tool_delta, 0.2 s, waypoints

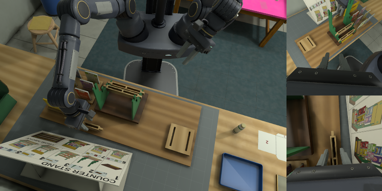R -207 819 299, 20 98 -6, -28 0 -96, 36. L 183 600 497, -48 83 -28, -50 0 86, 31. Base. Camera 874, 4 88 48, 100 -5 0

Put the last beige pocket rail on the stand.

R500500514500500500464 L500500500 B500500500
